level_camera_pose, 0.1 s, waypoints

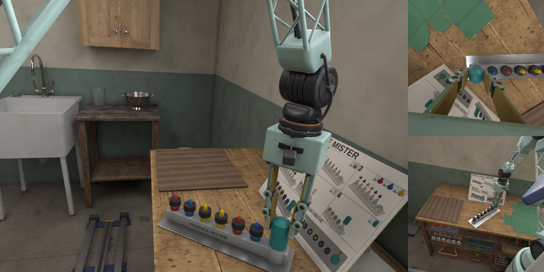R 216 404 546, 0 100 0, -81 0 59, 44. Base. Camera 1374, 2 33 94, 100 -6 0
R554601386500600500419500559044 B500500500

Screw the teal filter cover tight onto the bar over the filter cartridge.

R554601386500600500426500567054
